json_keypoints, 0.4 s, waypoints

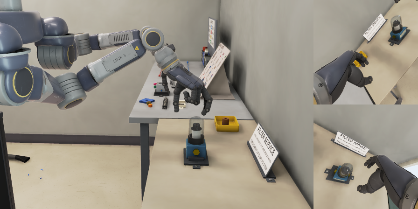R 519 60 188, 0 1 -100, 95 -31 0, 70, tips 15 4 125, 24 89 126, 7 89 125, -10 41 66, -21 39 59. L 489 391 172, 0 0 -100, -91 42 0, 40, tips 15 -19 124, 24 -75 125, 6 -74 125, -10 -41 65, -22 -39 59. Base. Camera 401 -906 491, 2 96 -28, 100 -2 -1
{"right": {"points": [519.6, 58.2, 307.8, 476.8, 73.5, 188.0, 562.2, 45.9, 187.6], "thumb": [14.7, 4.4, 124.7], "index": [23.8, 89.3, 125.5], "middle": [6.8, 88.9, 124.7], "ring": [-9.7, 40.6, 65.5], "little": [-21.5, 39.0, 59.0]}, "left": {"points": [488.9, 391.4, 292.3, 461.4, 403.7, 172.3, 516.0, 378.1, 172.3], "thumb": [15.1, -19.2, 124.3], "index": [23.8, -74.5, 125.3], "middle": [6.0, -74.5, 125.2], "ring": [-9.8, -40.6, 65.4], "little": [-21.7, -39.1, 59.1]}, "base": [0.0, 0.0, 0.000]}

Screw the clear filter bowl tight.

{"right": {"points": [489.8, 1.3, 312.6, 445.1, 6.7, 192.7, 534.2, -2.5, 192.5], "thumb": [14.8, 4.4, 124.8], "index": [23.7, 89.7, 125.1], "middle": [6.8, 88.7, 125.3], "little": [-21.3, 39.0, 59.1]}, "left": {"points": [489.1, 391.5, 292.1, 461.6, 403.8, 172.1, 516.2, 378.2, 172.2], "thumb": [15.0, -19.1, 124.3], "index": [23.8, -74.2, 125.3], "ring": [-9.8, -40.6, 65.2], "little": [-21.4, -39.2, 58.8]}}
